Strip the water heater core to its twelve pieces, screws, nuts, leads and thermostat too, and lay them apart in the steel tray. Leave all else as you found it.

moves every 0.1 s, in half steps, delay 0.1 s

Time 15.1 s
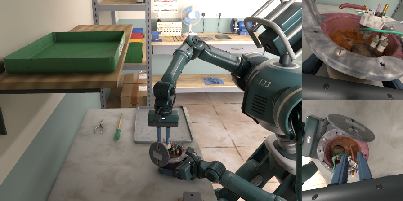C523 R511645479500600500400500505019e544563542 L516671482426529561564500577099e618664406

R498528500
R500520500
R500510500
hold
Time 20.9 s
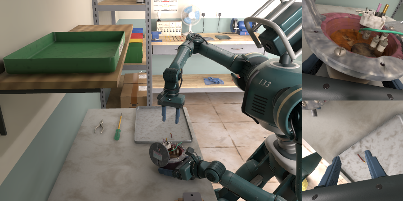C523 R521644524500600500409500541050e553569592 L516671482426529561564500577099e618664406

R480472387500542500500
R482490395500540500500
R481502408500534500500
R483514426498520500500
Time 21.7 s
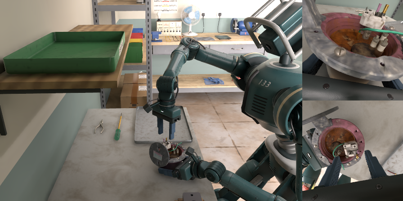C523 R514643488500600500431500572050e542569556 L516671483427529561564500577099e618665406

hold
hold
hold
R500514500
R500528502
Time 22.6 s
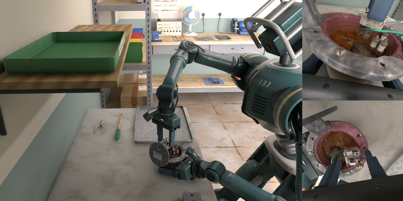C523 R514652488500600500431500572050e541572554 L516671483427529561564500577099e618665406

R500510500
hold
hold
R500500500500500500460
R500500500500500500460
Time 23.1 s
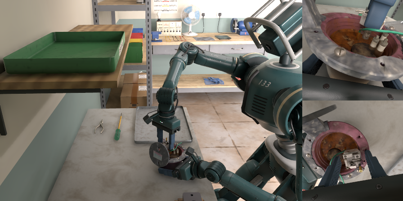C523 R514653488500600500431500572050e540573554 L516671483427529561564500577099e618665406

R500500500500500500460
R500500500500500500460
hold
hold
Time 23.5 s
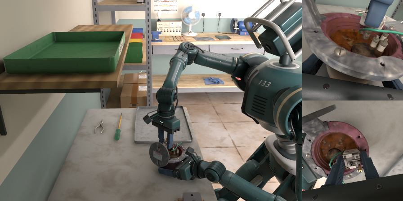C523 R514653488500600500431500572034e540573554 L516671482427529561564500577099e618665406

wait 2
R500484500
R500470500
R500456500
R502458501500500500500
R500462500
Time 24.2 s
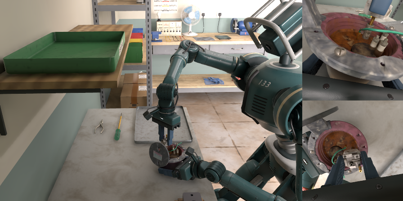C523 R514648488500600500431500572034e541570555 L516671482426529561564500577099e618665406

R500468500
R500482500
hold
R500500500
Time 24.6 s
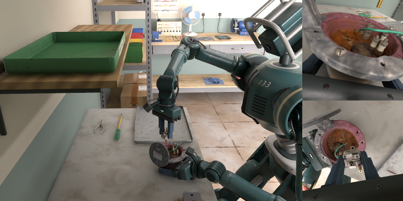C523 R514641488500600500431500572034e542567556 L516671482426529561564500577099e618665406

hold
R500500502
R498500517495496503500
R496500534487492507500
R494500557480488511500
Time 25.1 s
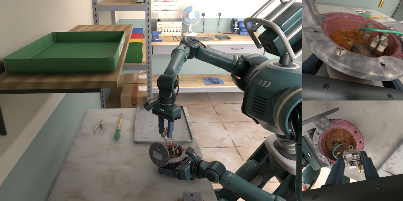C523 R514641492497600496429501570034e543567562 L516671482427529561564500577099e618665406

R492500574475482515500
R488502585469478518500
R490510591466476519500e556536643
R491520595464474519500
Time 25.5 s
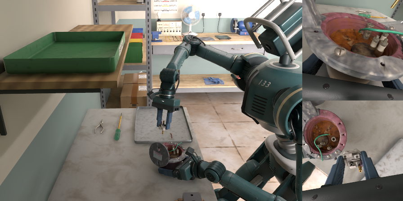C523 R512642507488596476419505559034e548569583 L516671482427529561564500577099e618665406

R489530598464474521500
R489538596466476521500
R490544591468478518500
R490546585469478518500
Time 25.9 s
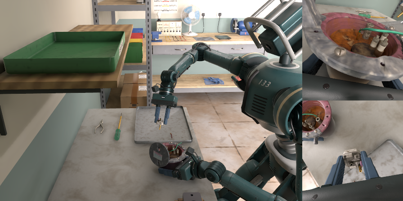C523 R510649528481584448409505541034e566584611 L517671482427529561564500577099e618665406

R493548578471480517500
R493548562477484516500
R494550543483488513500
R498548523491492506500 L500500500
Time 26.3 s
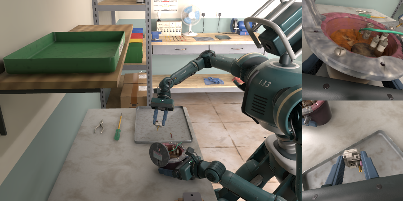C523 R509662545481568429404501527034e580598621 L517671482427529561564500577099e618665406

R499544511
R500534502
R500524500500500502500
hold
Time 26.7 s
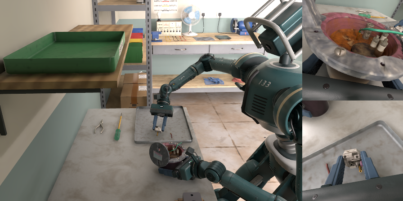C523 R509669546481567428403500526034e579601620 L517671482426529561564500577099e618665406

R500502498
hold
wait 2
R500500500500500500516
hold
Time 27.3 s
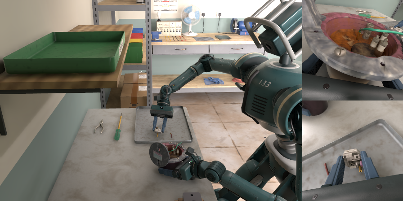C523 R509670546481567428403500526034e579602620 L517671482427529561564500577099e618665406

hold
hold
hold
hold
R501482506500500500470
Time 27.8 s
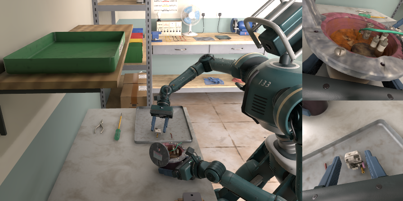C523 R509670546481567428403500526050e579602620 L517671482427529561564500577099e618665406

R505458511e513474509
R510436500507502496500e513464509
R514424482518508489500
R518424458529512484500
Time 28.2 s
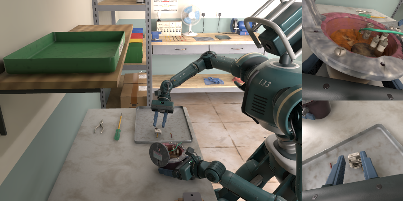C523 R510659546481570431404501527023e581595622 L517671482427529561564500577099e618664406

R520430441537516483500
R522442424541518482500
R525452411540520480500e412424427
R529464402538520480500
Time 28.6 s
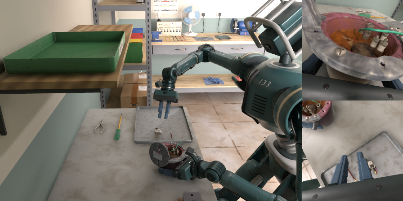C523 R514646534484586452407503537020e572586616 L517671482426529561564500577099e618664406

R530474398537518483500
R530482398533518483500
R530486398533516483500
R528496406531514484500
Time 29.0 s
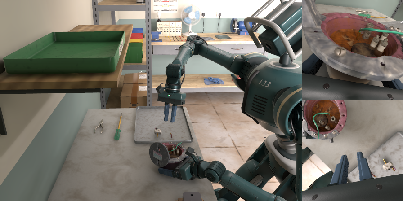C523 R520639512491598480414503551020e553570592 L517671482427529561564500577099e618665406

R527506417528514487500e464476371
R520516433516508492500e478492403
R514520447e486504437
R509522463
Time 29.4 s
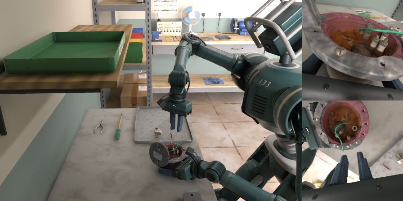C523 R525640494500600500419500559020e544565564 L517671482427529561564500577099e618664406

R506516474
R503510487
hold
R500500500
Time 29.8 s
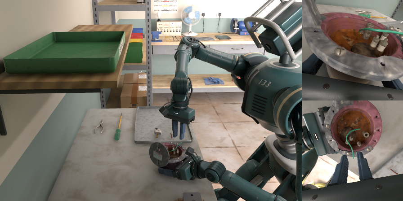C523 R527643487500600500419500559020e542567558 L517671482427529561564500577099e618664406

hold
R500502500
R500512500
R500526498
R501532498
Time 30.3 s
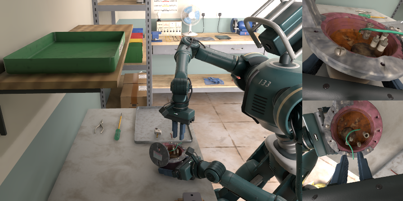C523 R527645487500600500419500559020e542567558 L517671482427529561564500577099e618664406

R500532498500502500500
R500528500
R500522500
hold
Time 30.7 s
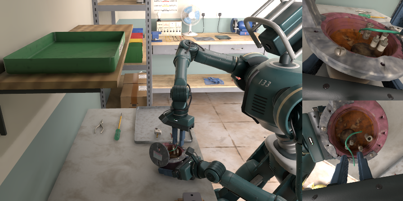C523 R527651487500600500420500560020e541571557 L517671482427529561564500577099e618664406

hold
R500500500
hold
R500500500500500500480
hold
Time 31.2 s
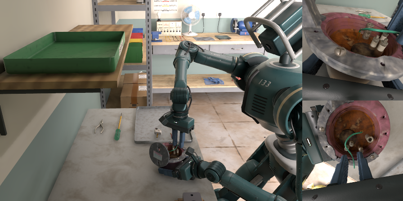C523 R527653487500600500420500560020e541572557 L517671482427529561564500577099e618664406

hold
hold
hold
hold
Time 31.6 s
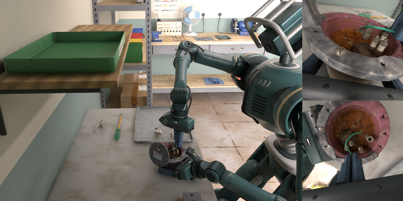C523 R527653487500600500420500560003e541572557 L517671482426529561564500577099e618664406

hold
hold
R500484498
R500470498
R500462500
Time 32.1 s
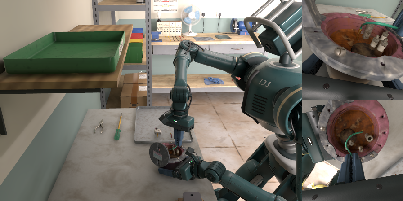C523 R527650487500600500420500560003e541571557 L517671482426529561564500577099e618664406

R500462502
R500462500
R500468500
R500482500
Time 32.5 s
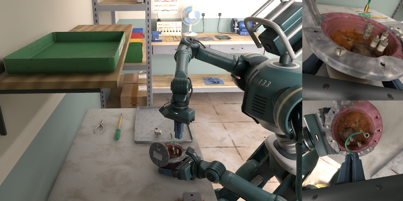C523 R527641487500600500420500560003e542566558 L517671482426529561564500577099e618664406

hold
R500500500
hold
R499500502
R490500519496496501500
R481500538493492504500
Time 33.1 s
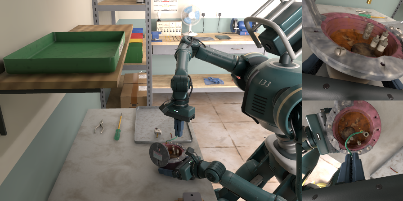C523 R527641488500600500419500559003e543566561 L517671482426529561564500577099e618664406

R468500562489488505500
R458500579487484505500
R451506593483480506500e528520604
R447512600482478509500
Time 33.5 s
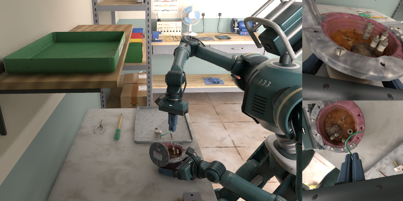C523 R520641500497600492415502552003e545569574 L517671482427529561564500577099e618664406

R447522602482478509500
R447534600482480509500
R448542596482482509500
R450550595484482508500
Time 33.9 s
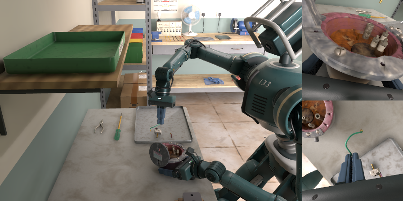C523 R508646522494597477407503537002e553578597 L517671482427529561564500577099e618664406

R453552590485480508500
R455552583485480508500
R462556569485484508500
R472558552487488505500e508536508
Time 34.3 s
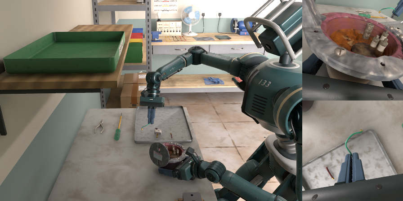C523 R498657542493593464403501523002e561589607 L517671482426529561564500577099e618664406

R483556531e500522500
R491550515499498502500
R497538503
R500526500
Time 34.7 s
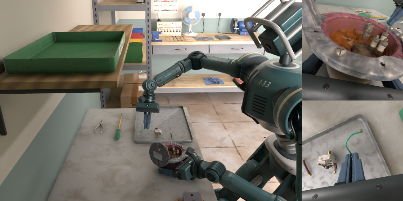C523 R494671550493591458402500517002e561596607 L517671482426529561564500577099e618665406

R500512500
R500504500
hold
hold
R500500500500500500513
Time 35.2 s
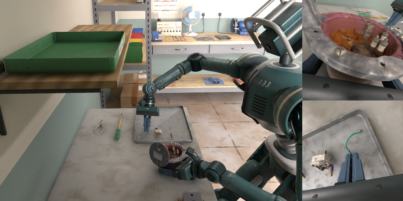C523 R494673550492591458402500517002e561597607 L517671482426529561564500577099e618665406

hold
hold
hold
hold
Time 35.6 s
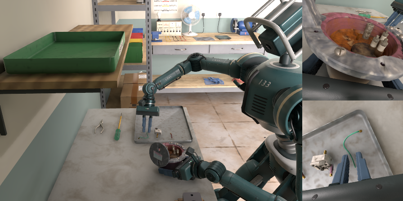C523 R494673550492591458402500517015e561597607 L517671482426529561564500577099e618665406

hold
R500480502500500500497
R502460501
R507450494501512496500
R511448485504528493500
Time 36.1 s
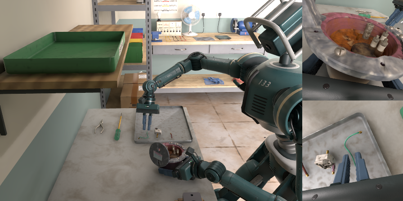C523 R494669551492591458402500517012e561595608 L517671482427529561564500577099e618665406

R514446472506540490500
R516444463505546488500
R517448463505548486500
R518456465505550486500
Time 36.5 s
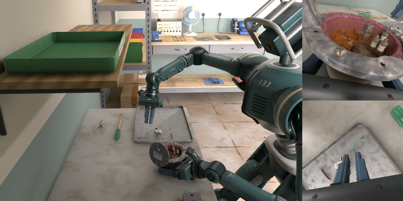C523 R497655544487593465413506548012e562586608 L517671482427529561564500577099e618665406

R517462463505550486500e489460482
R518466458505550486500e483460475
R522470455505550486500e483462471
R523472451505550486500
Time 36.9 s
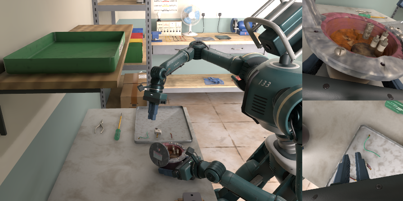C523 R501647535484595475438511577012e559577603 L517671482427529561564500577099e618664406

R526476446505548488500
R528478439505548488500
R531482436505550486500
R532484432505550486500
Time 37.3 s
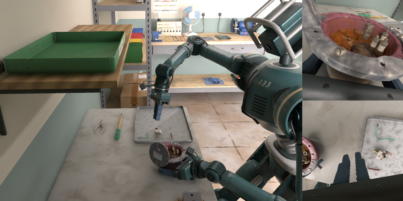C523 R506642524485597483467511594012e555572596 L517671482426529561564500577099e618665406

R534488432505550488500
R532490432505550488500
R532490432505550486500
R533492434505548486500e483476426
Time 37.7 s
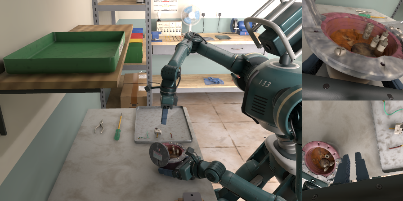C523 R514639509489599492505508600012e549565581 L516671482426529561564500577099e618665406

R531498436503546489500
R530502439503546489500
R528506446504540491500
R523512453504530493500
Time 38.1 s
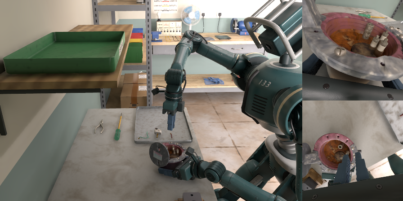C523 R521638495497600498541503591012e545562565 L516671482427529561564500577099e618665406

R520518456501516496500
R516522459
R513522470
R510518481500500500500
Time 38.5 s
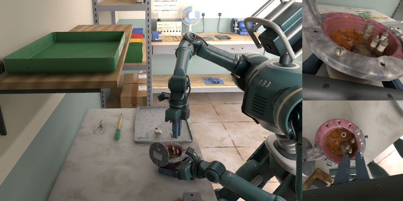C523 R525642485500600500554500584012e544563554 L516671482427529561564500577099e618665406

R504510491
hold
hold
hold
R498516500
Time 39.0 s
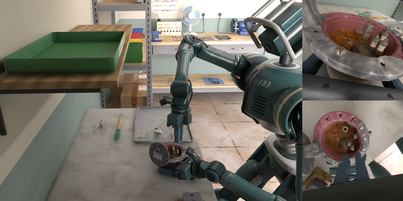C523 R526644482500600500554500584012e543564551 L516671482427529561564500577099e618665406

R498532499
R498540499
R498538499
R500530500
